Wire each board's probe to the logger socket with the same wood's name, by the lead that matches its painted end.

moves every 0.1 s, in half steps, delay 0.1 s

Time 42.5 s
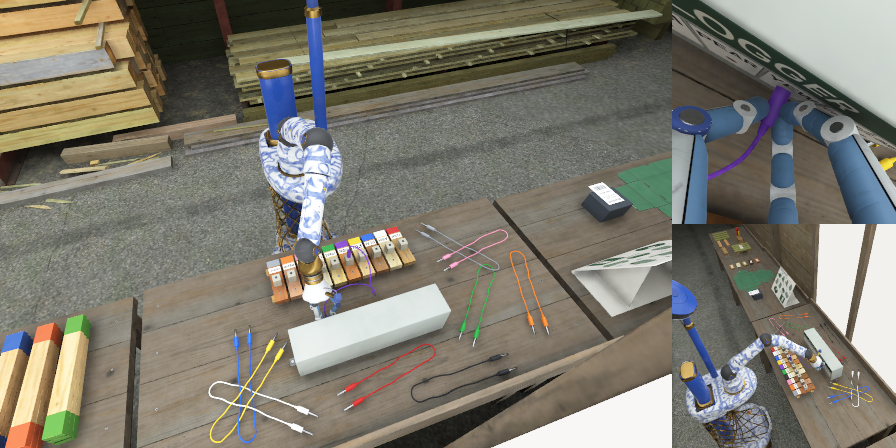C550 R482757366516587453406499466005t500478645i506500647m497500645e479662465

R499500504
R499500504
R499500504t500527485i462481462m533482467
Rt500528484i461481461m533482466
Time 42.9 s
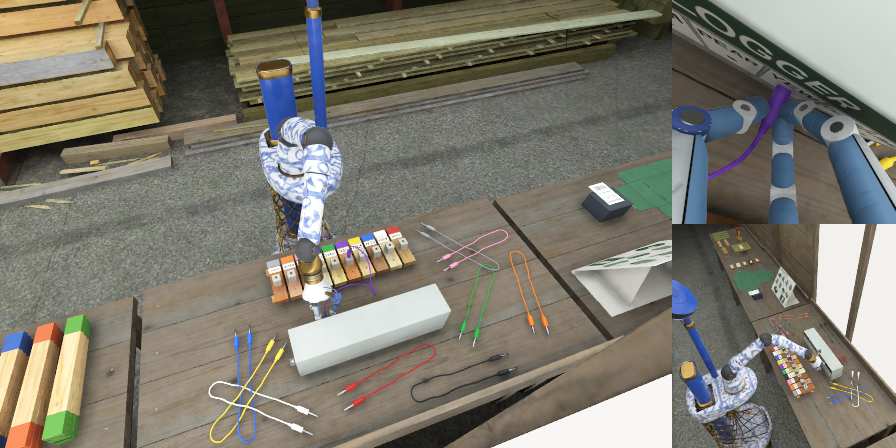C550 R482757366516586452406498466005t500478645i506500647m498500645e479661465

Rt500529483i460480458m535481463
Rt500512494i472487477m522489482
Rt500482499i504505499m492506502
Rt500484498
Rt500484498m493506502
Rt500490501
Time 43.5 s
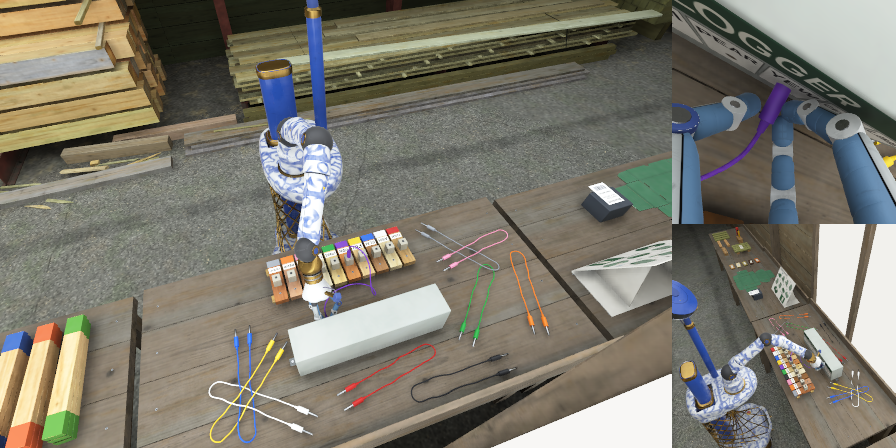C550 R482757367516586452406498466017t500466644i508503647m494503645e479661465

Rt500497502
Rt500501503
hold
hold
